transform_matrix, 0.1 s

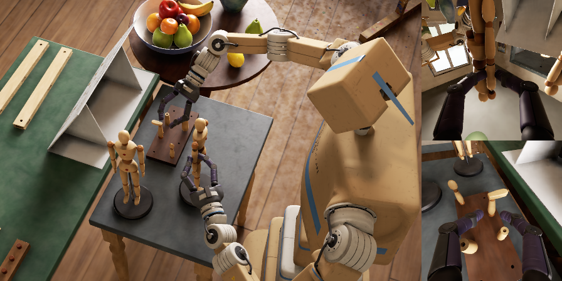R 556 -271 823, 45 69 -57, 84 -55 0, 28, tips 0 -23 146, 0 22 146. L 427 -24 997, 43 -89 14, 90 43 -2, 10, tips 0 12 145, 0 -14 146. Base. Camera 292 918 2464, 6 -57 -82, -99 -14 3
right matrix: 0.312 0.837 0.450 0.556 0.477 -0.547 0.688 -0.271 0.822 0.000 -0.570 0.823; gripper: 0.028; thumb: 0.000 -0.023 0.146; index: 0.000 0.022 0.146
left matrix: 0.043 0.901 0.433 0.427 -0.134 0.434 -0.891 -0.024 -0.990 -0.020 0.139 0.997; gripper: 0.010; thumb: 0.000 0.012 0.145; index: 0.000 -0.014 0.146
base: 0.000 0.000 0.000

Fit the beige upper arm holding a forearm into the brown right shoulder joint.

left matrix: 0.043 0.900 0.433 0.426 -0.133 0.435 -0.891 -0.024 -0.990 -0.019 0.139 1.003; gripper: 0.000; thumb: 0.000 -0.012 0.132; index: 0.000 0.021 0.125
